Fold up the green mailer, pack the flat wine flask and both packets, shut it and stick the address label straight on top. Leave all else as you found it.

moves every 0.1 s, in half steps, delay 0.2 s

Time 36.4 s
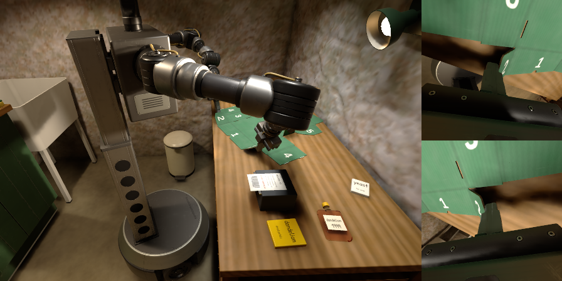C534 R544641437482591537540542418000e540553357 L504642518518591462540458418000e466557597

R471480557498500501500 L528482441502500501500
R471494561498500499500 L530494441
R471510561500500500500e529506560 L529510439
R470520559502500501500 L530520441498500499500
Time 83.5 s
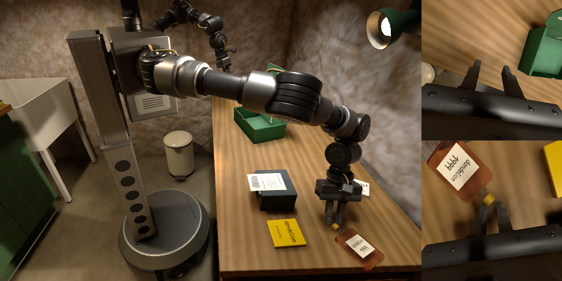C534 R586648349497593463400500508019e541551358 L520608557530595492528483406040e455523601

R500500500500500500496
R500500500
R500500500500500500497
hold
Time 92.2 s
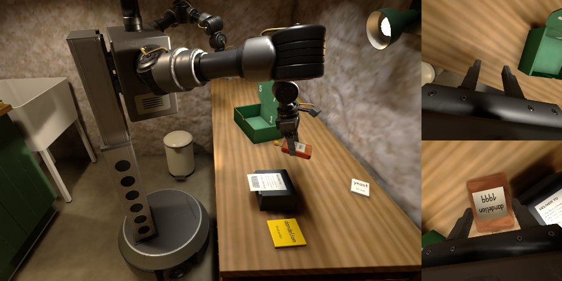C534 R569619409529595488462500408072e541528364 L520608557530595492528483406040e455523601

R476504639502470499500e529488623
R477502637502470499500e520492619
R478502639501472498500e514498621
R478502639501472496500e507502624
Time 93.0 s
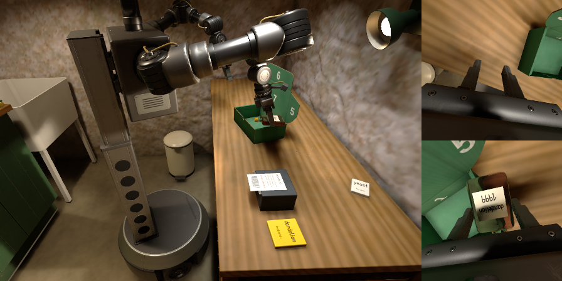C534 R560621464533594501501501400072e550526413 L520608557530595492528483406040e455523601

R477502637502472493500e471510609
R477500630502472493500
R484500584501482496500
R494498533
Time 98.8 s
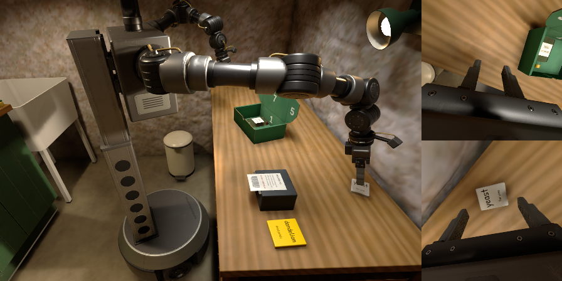C534 R623635387524596486449500414093e550547383 L520608557530595492528483406040e455523601

R516578491
R515558493
R507530496499498498497
hold
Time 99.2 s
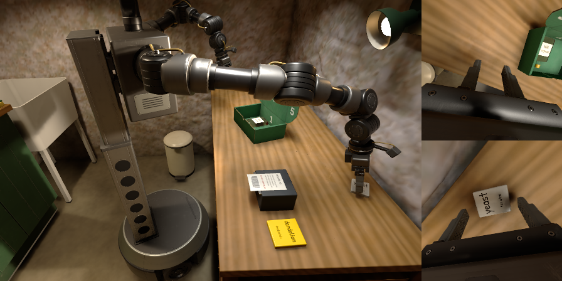C534 R625645386523596486449500414089e552556390 L520608557530595492528483406040e455523601

R499498498499500498497
hold
R502500499500500500497
hold
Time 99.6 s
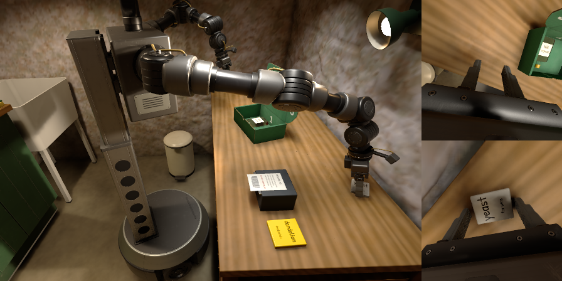C534 R626649386524596486449500414083e552560392 L520608557530595492528483406040e455523601

R500500500500500500497
hold
R500500500500500500497
hold
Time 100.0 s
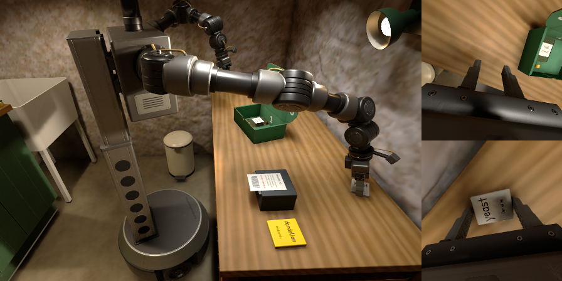C534 R627649386524596486449500414077e552560392 L520608557530595492528483406040e455523601

R500500500500500500497
hold
R498498501500500500497
hold
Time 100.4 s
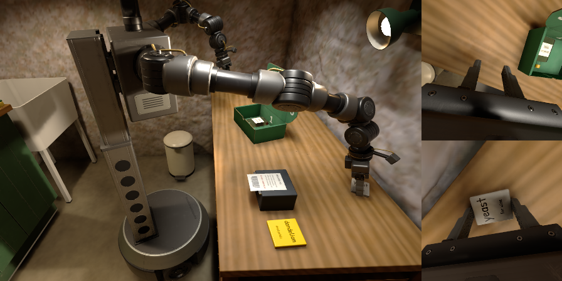C534 R627649386524596486449500414071e552560392 L520608557530595492528483406040e455523601

R500498500500500500497
hold
hold
hold
hold
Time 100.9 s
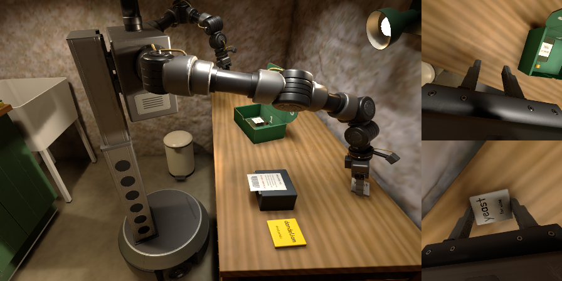C534 R626649386524596486449500414069e552560392 L520608557530595492528483406040e455523601

R497468503
R490440509501498502500
R463436536502490501500e490436432
R432456565501482502500e484450419
R411466584501476502500e478460423
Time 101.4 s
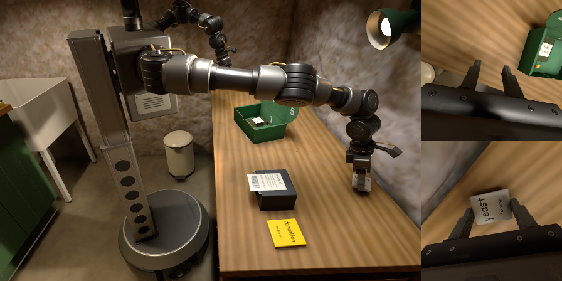C534 R625642387523596486450500413069e552555389 L520608557530595492528483406040e455523601

R405470592501472502500e482462447
R403472594501472504500
R402474595501472504500
R402474595501472502500e497472497
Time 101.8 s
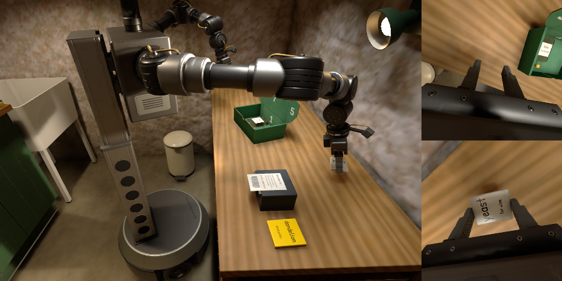C534 R608635403525596491465500406069e548545375 L520608557530595492528483406040e455523601

R400476596501472502500e501470510
R400474596501474502500
R402476595501474504500
R407476598501472502500
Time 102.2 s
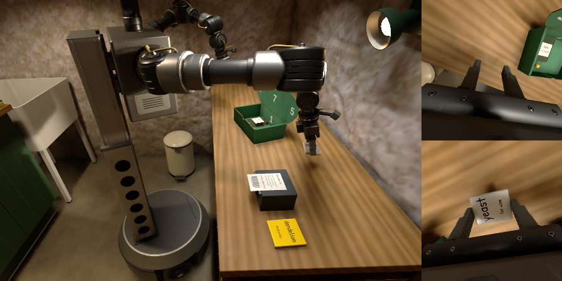C534 R589629422526596496484500401069e547540374 L520608557530595492528483406040e455523601

R410478603501472502500e515470571
R421482610501472502500e516468587
R433488617500472500500e515478604
R448494625500472500500e512490614
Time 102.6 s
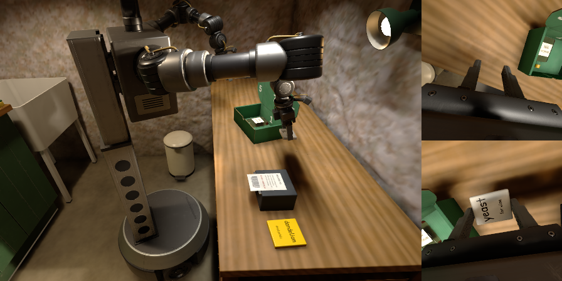C534 R571624441526597501502500400069e549535383 L520608557530595492528483406040e455523601

R461498631500472500500e507496617
R468500633500474500500e500498617
R468500629501474498500e493502615
R477498589501482498500
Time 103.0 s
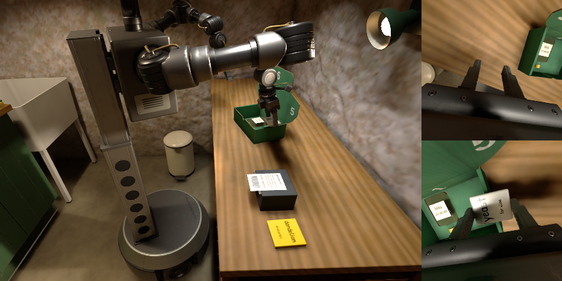C534 R561623466526596505521500402069e552532404 L520608557530595492528483406040e455523601

hold
R499500502
hold
hold
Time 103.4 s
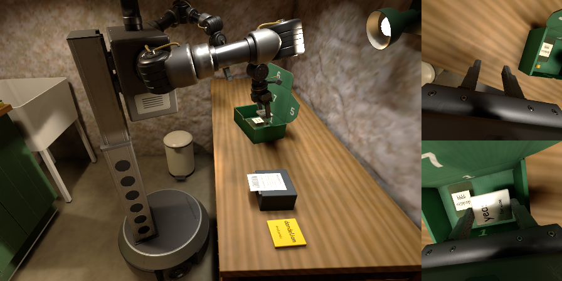C534 R557623481526596508531500405069e550532421 L520608558530595492528483406040e455523601

hold
R501526502
R501552502
R500572500
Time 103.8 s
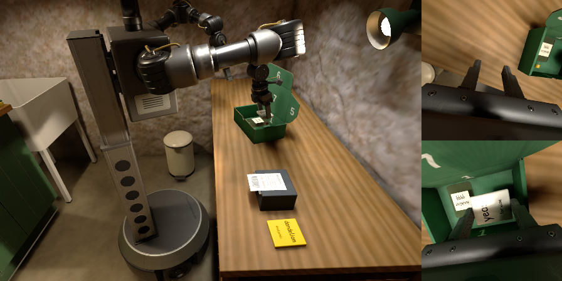C534 R558623481526596508531500405069e551532420 L520608557530595492528483406040e455523601

R500576500
R499578498
R499572498
R500556500
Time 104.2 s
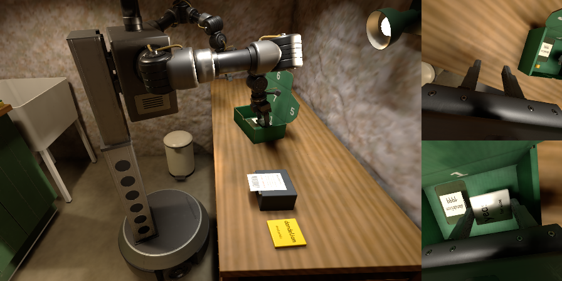C534 R558638481526596508531500405069e551541422 L520608557530595492528483406040e455523601

R498536501500500500509
R500516500
hold
R500498500
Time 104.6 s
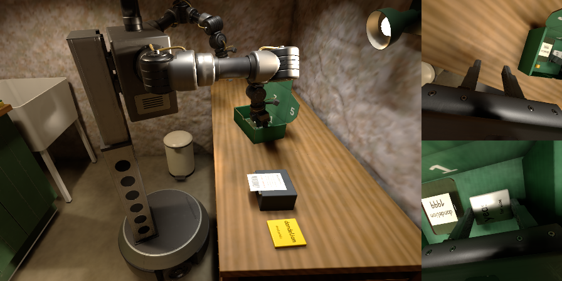C534 R558648481526596508531500405069e552550423 L520608557530595492528483406040e455523601

hold
hold
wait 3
R500458500e499464498 L466500531
R500418500e500434492 L439500559
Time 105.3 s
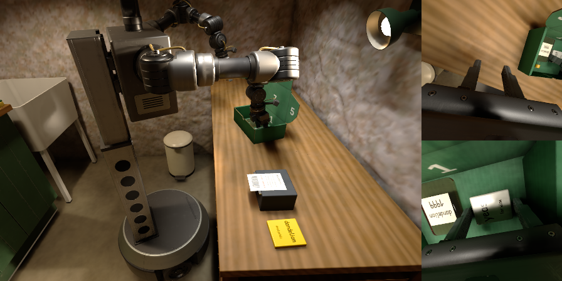C534 R558648481526596508531500405078e552551423 L520608557530595492528483406040e455523601

R499390502e498418486 L443498553
R494394495500504500506e496428480 L470500524
R506412465506526506500e499440454
R516440428510550514513e501452422
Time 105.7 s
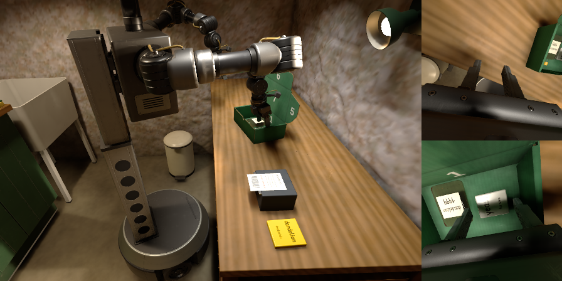C534 R558635481526596508531500405078e551541422 L512608565530595492528483406040e445524607

R519458400512572519500e501468401
R518462388511582522507e495468389
R516464382509588522500e487466389
R516464382508590520507e478460396
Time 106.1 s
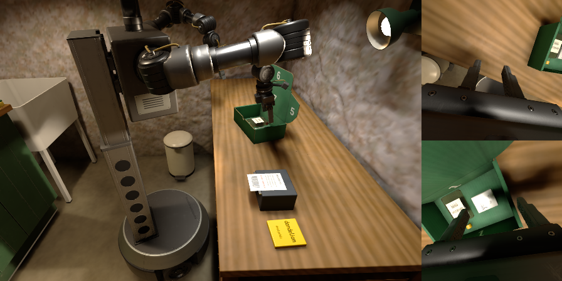C534 R560621469521597507502507400091e551531409 L511608565530595492528483406040e444524607

R519466383506590519500e476472401
R518466381503590518505e473476404
R519466383500588519500e471484413
R516466388497584518500e468474428
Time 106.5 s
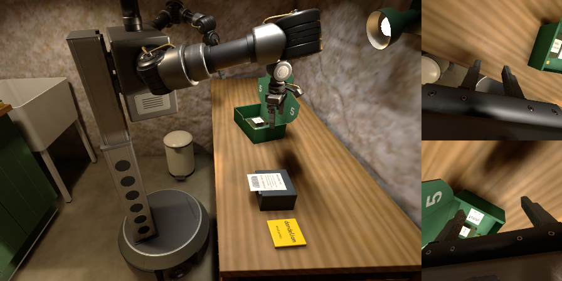C534 R563614446510599504443509419105e548524387 L511608566530595492528483406040e444524607

R511478428497556511500e476478457
hold
R501500498498504501500
hold
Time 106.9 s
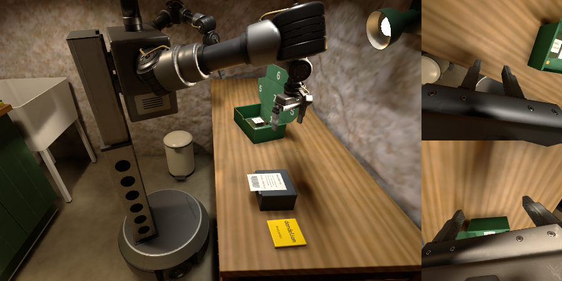C534 R566608425500600501408501460110e542520372 L511608565530595492528483406040e444524607

hold
B500500496
B500500483
B500500465
